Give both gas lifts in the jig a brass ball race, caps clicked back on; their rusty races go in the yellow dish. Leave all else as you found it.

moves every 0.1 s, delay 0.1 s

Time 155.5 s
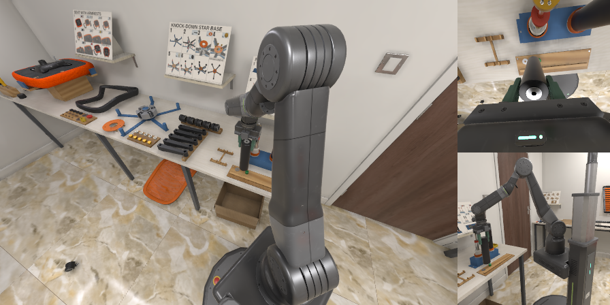C546 R530640384500600500590500457051e532524312

R537508483
R525515488
R513519493
R504516497
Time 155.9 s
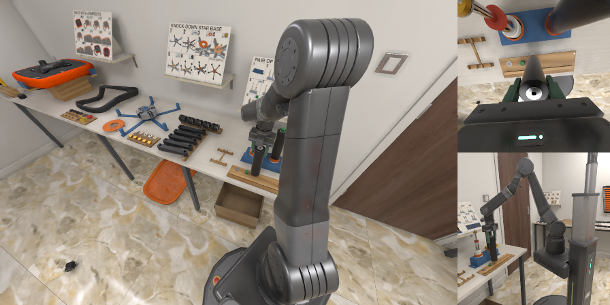C546 R541647379500600500590500457051e536524313

R501511499
R500505499
R500502499500500500513
hold
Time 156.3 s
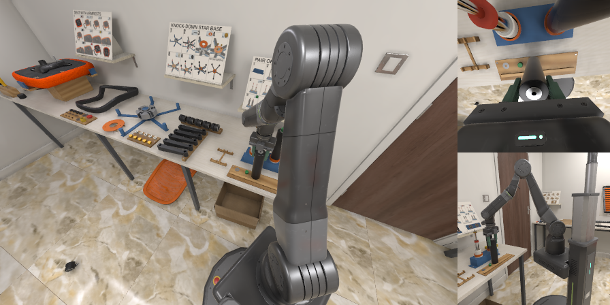C546 R541651379500600500590500457051e536525315

hold
hold
hold
hold
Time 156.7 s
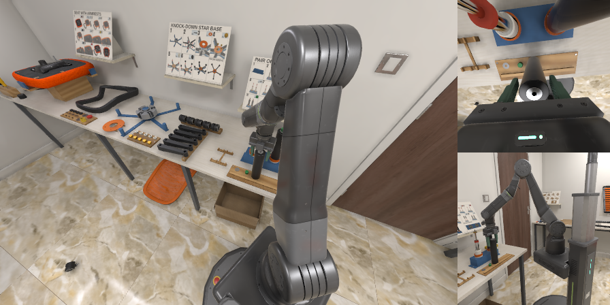C546 R541651379500600500590500457064e536525315

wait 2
R500493499
R500485499
R501474499
R500467499500500500482
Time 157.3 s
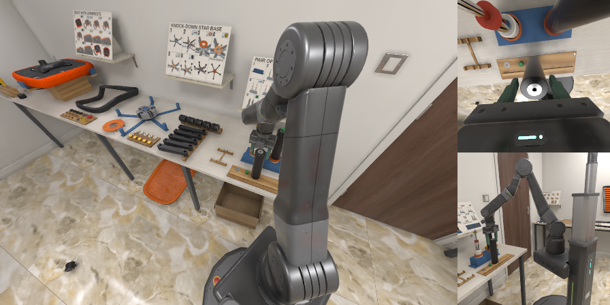C546 R541643379500600500590500457064e537523311

R497471500
R492481502
R482492507
R472497512
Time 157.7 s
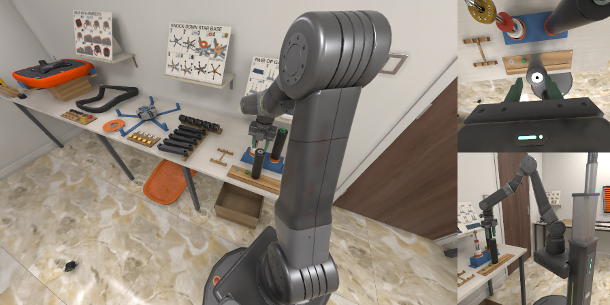C546 R537636381500600500590500457046e536521307

R463500516
R459500518
R464504515
R473510511
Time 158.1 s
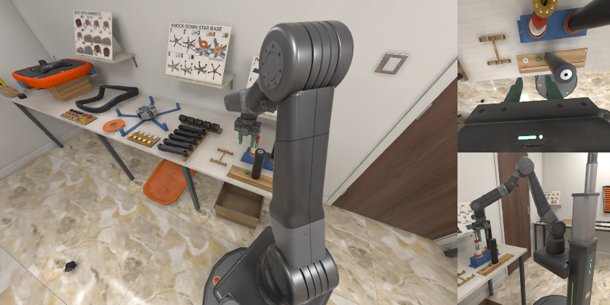C546 R519637389501600499590499457046e529525313

R485522506
R493534503
R498544501
R500550500
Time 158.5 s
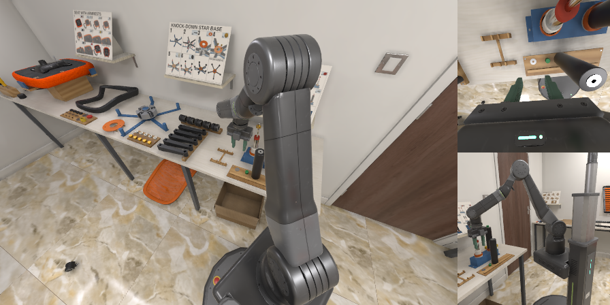C546 R516654391500600499590499457046e524531321

R500552499
R500551499
R501548499
R501543499
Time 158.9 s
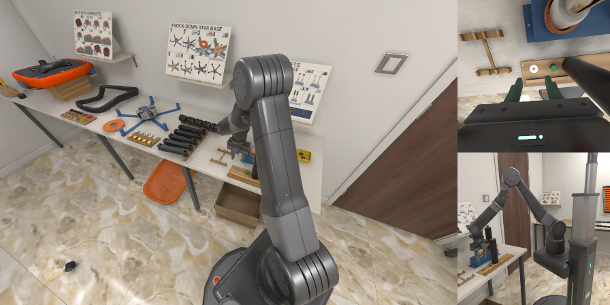C546 R516673390500600499590499457046e520542334

R501531499
R500519499
R500508499
hold
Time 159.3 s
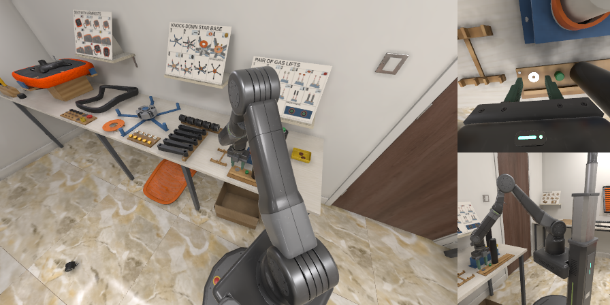C546 R516683390500600500590500457046e518548339

hold
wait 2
R500504499
R500509499
R500511499
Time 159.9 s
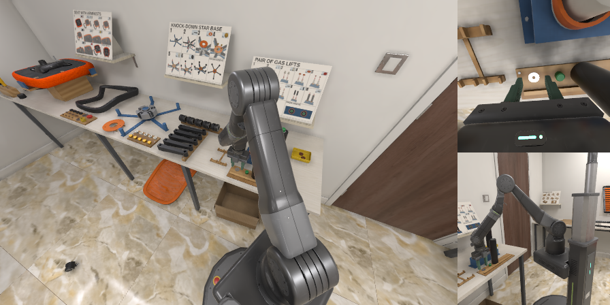C546 R516685390500600500590500457046e517549340

R501509499
R501506499
hold
R500500499
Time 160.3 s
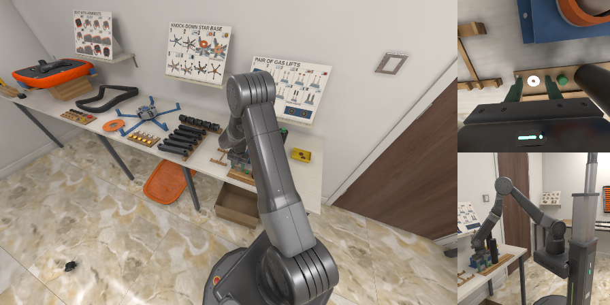C546 R516688390500600500590500457046e517551341

R500500499501500500473
hold
hold
hold
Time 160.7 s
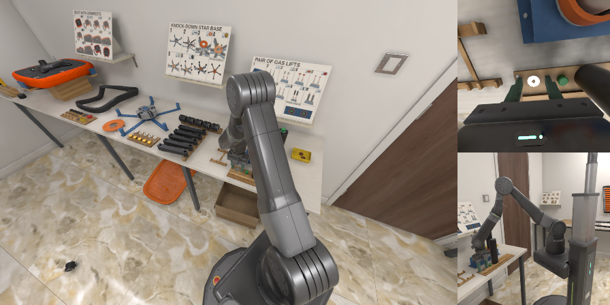C546 R516688390500600501590500457046e517551341

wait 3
R500500499500500500493
R500500499500500500504
hold
hold
R501500500
hold
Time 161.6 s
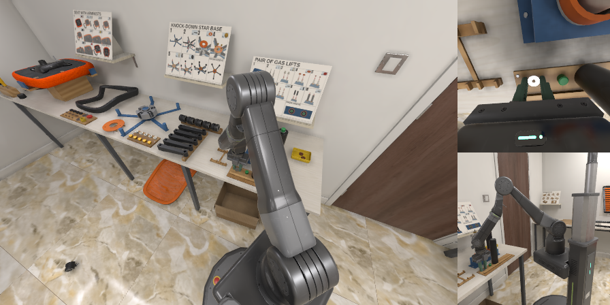C546 R516688390500600500590500457025e517551341

hold
hold
R500493499
R500484499
R500469499
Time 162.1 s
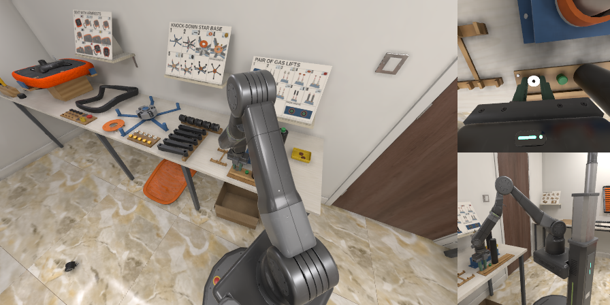C546 R516685390500600500590500457025e517548339

R501456500
R502448500
R503445501
R504444502
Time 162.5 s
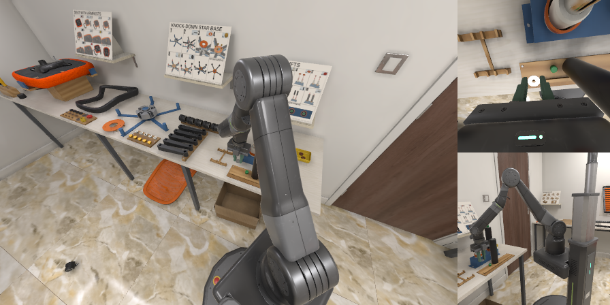C546 R517661391500600501590500457025e522536328

R506445504
R508445506
R510446507
R514448509
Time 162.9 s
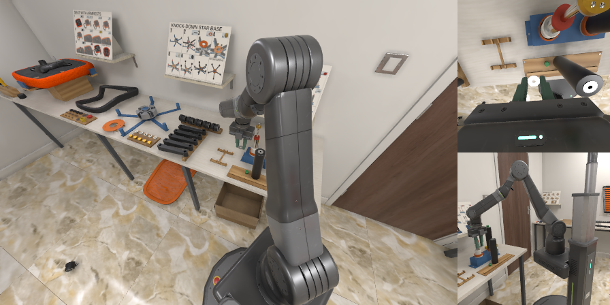C546 R520640393500600501590500457025e527528317

R518450513
R524454518
R529460521
R532470524
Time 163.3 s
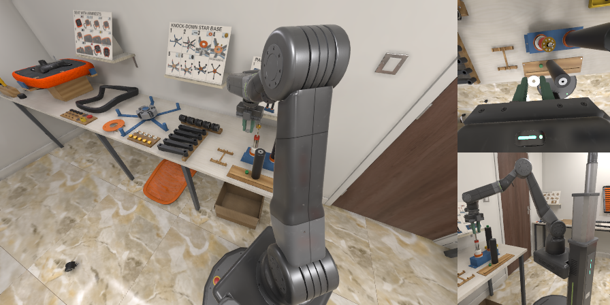C546 R530620401500600500590500457025e533525315

R533481525
R526491520
R517496513
R508498505
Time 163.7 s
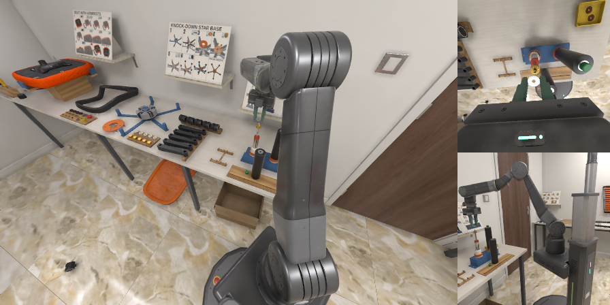C546 R541614410500600500590500457025e537528321

hold
hold
hold
R500500499
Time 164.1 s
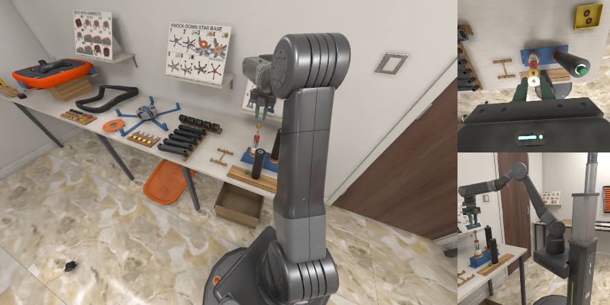C546 R541614410500600500590500457025e537529321

hold
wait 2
R500504498
R500510498
R500513499
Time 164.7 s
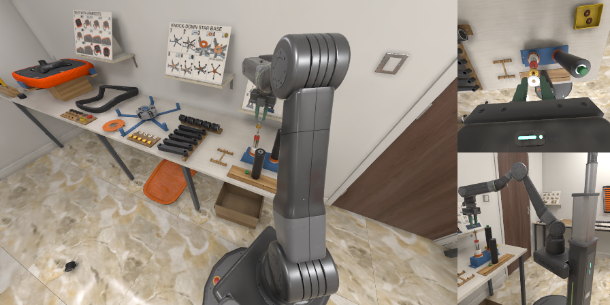C546 R541617410500600500590500457025e537529322

R500513500
R500513499
R500512498
R500510498
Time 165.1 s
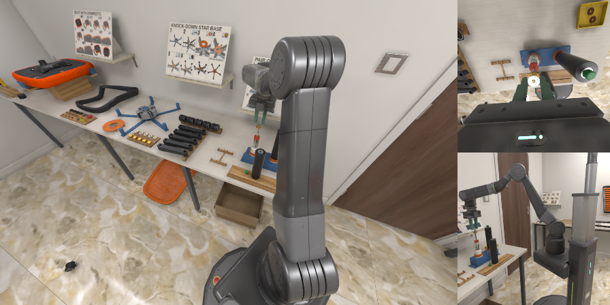C546 R541622410500600500590500457025e537530323

R500508499
R500505499
R500502499500500500511
hold
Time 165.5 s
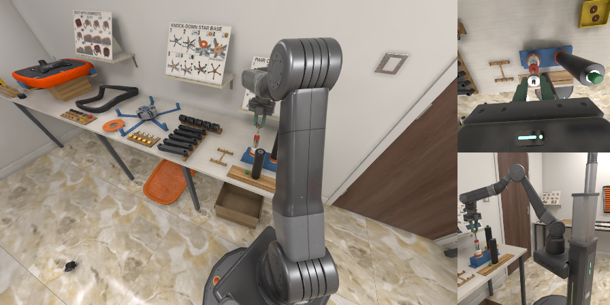C546 R541625410500600500590500457025e537531324

hold
hold
hold
hold
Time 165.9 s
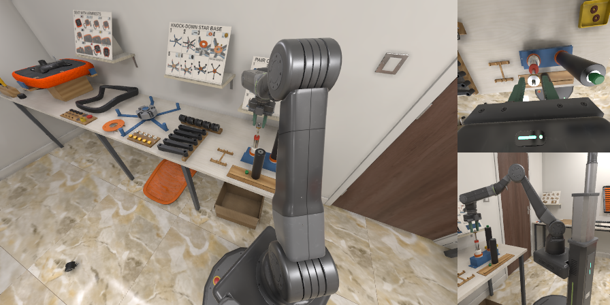C546 R541625410500600500590500457036e537531324

R500492498
R500485495500500500536
R500482486
R500483475
R500490461
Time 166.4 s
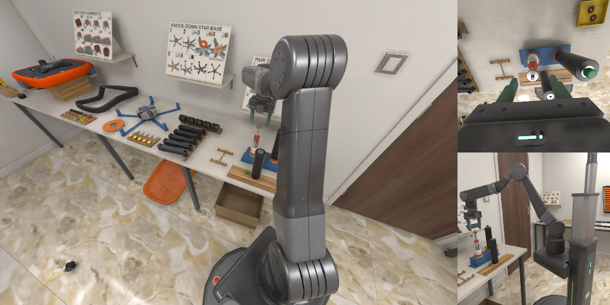C546 R541620406500600500590500457072e537527318

R500500450
R500511449
R500521455
R500530468
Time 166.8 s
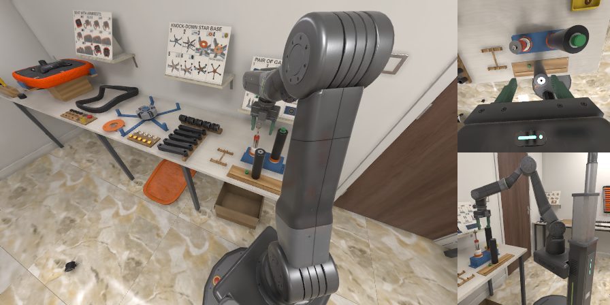C546 R541622387500600501590500457072e538519304

R500535480
R501530490
R501520496
R501509498
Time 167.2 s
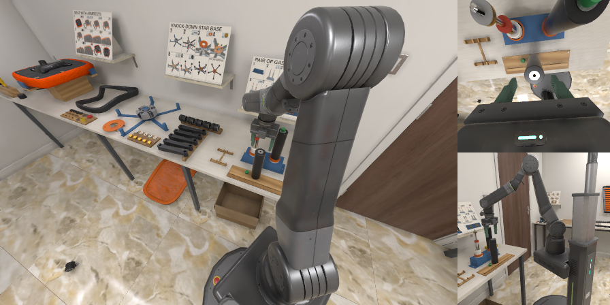C546 R541635379500600500591500457072e537520306

hold
hold
R500499500
hold
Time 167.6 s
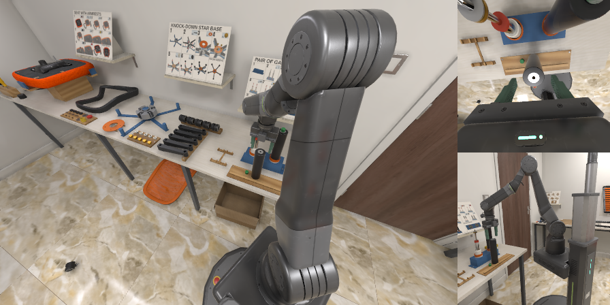C546 R541637379500600500590500457072e537520306

hold
hold
R500503499
R500509499
R501517499
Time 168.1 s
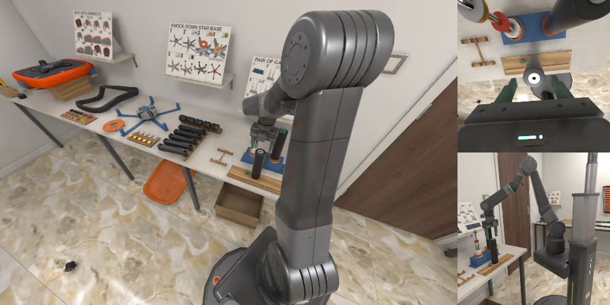C546 R541639379500600500590500457072e537521307

R501523500
R500521500
R500516499
R500512499
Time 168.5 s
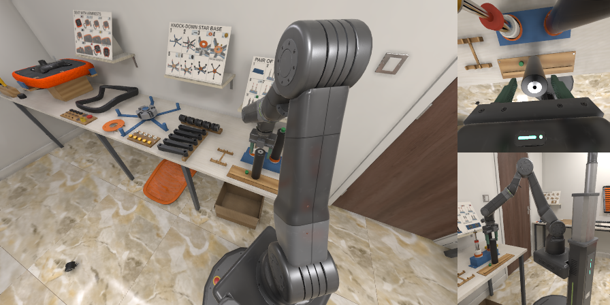C546 R541647379500600500590500457072e536524313

R501509500500500501468
R501505499
hold
R500500499
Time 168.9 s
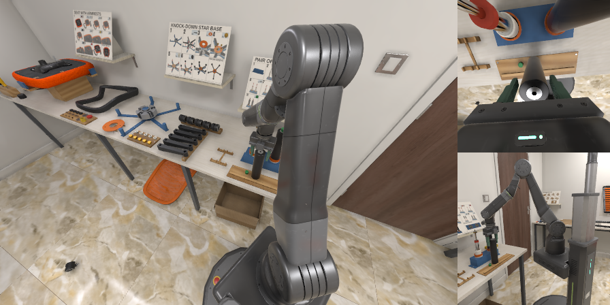C546 R541650379499600500590500457051e536525315

hold
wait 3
R500492499
R500483499
R500467499
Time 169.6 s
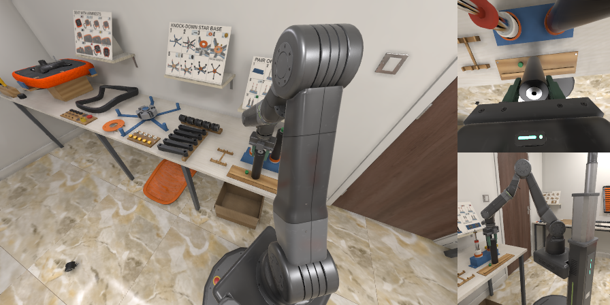C546 R541649379500600500590500457051e536524313

R500452499
R500444499
R501443499
R501443500
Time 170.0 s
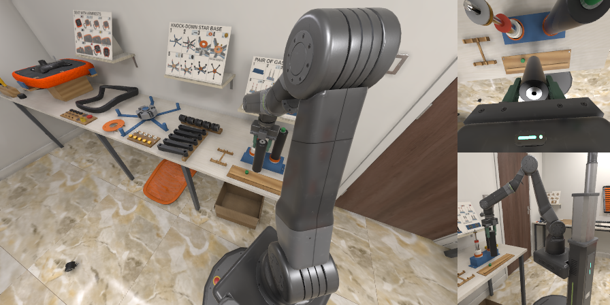C546 R541629379500600499590500457051e539518300

R500443500
R500443500
R500443499
R501443500
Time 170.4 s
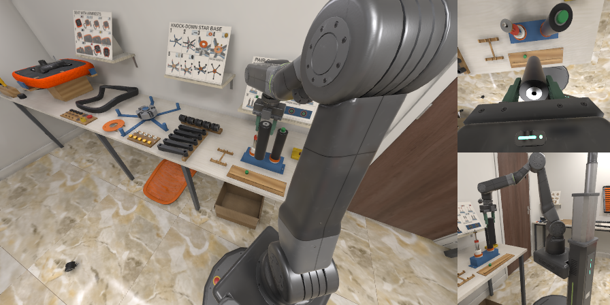C546 R541604379500600499590500457051e540515291

R501443502
R501447508
R500453514
R500468521
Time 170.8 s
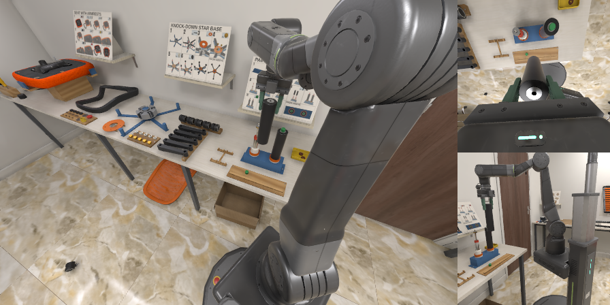C546 R541581382500600499590500457051e541515291

R501482527
R502493536
R501497543
R501500540
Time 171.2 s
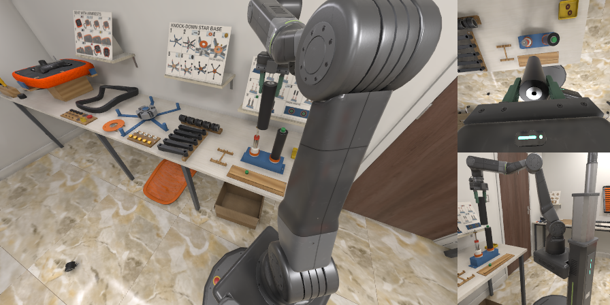C546 R541574396499600500591500457051e539520306

R501504531
R501515520
R500528513
R500542506
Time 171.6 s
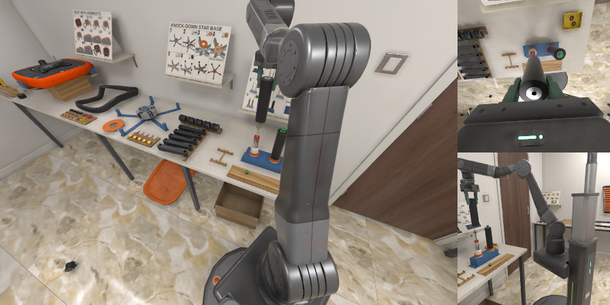C546 R542580409499600500590500457051e538526316

R500550502
R500553499
R499552498
R499549497
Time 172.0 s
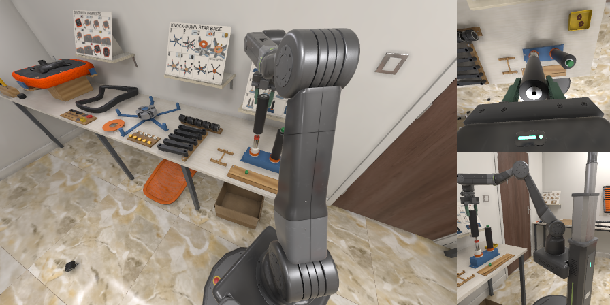C546 R542602410499600500590501457051e538527319

R500545497
R500533498
R500519498
R500506498
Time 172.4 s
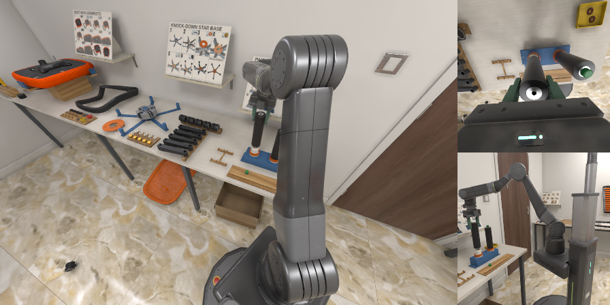C546 R541621410499600500590500457051e537530323

R500500498
hold
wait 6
R500496498
hold
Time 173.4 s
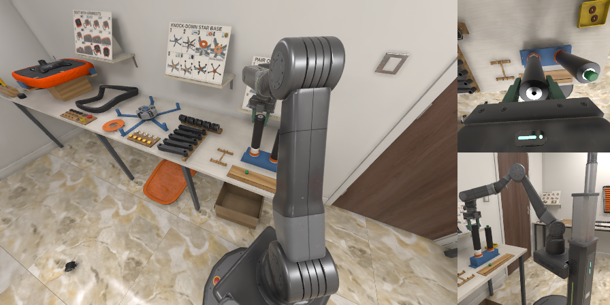C546 R541622410499600500590500457051e537530323

hold
hold
R500501498
R500505498
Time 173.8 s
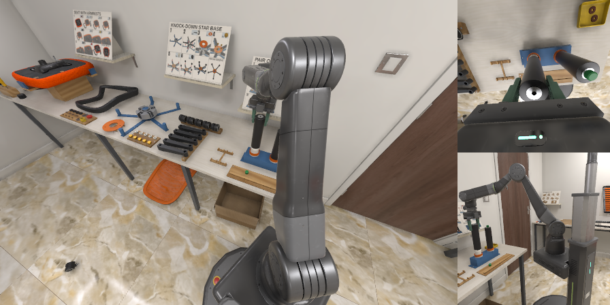C546 R541622410499600500590500457051e537530323

R500506499
R500505499
R500502498
R500499498
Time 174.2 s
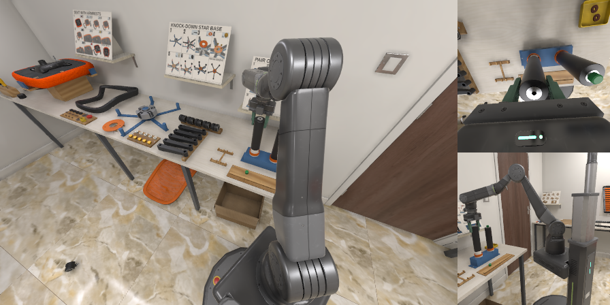C546 R541625410499600500590500457051e537531324

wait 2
R500502499
R500506499
R500509499
R500509498
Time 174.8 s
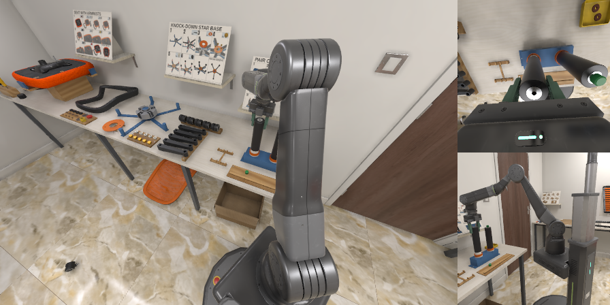C546 R541628410499600500590500457051e537532325

R500508498
R500506499
hold
R500499498
